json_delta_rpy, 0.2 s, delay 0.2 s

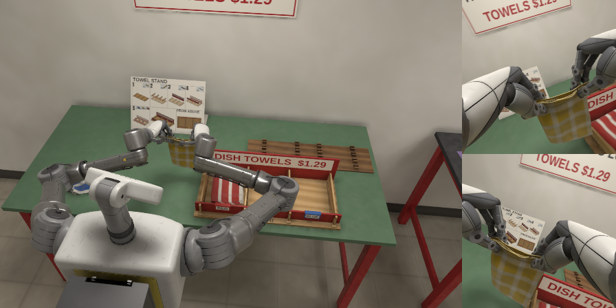R 714 -53 297, 36 36 -86, 93 -1 38, 2, tips 16 36 135, 25 52 135, 7 55 135, -11 52 132. L 714 46 296, 34 -36 -87, -93 1 -37, 1, tips 16 -37 135, 27 -53 135, 6 -55 136, -11 -52 131. Base. Camera -451 -326 1363, 71 6 -70, 10 -99 1

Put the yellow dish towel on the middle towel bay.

{"right": {"position": {"x": 0.3, "y": -1.1, "z": -0.3}, "grip": 0.00}, "left": {"position": {"x": 0.3, "y": -1.1, "z": -0.2}, "grip": 0.00}, "base": {"forward": -1.1, "left": -62.4, "turn_left": 0.0}}
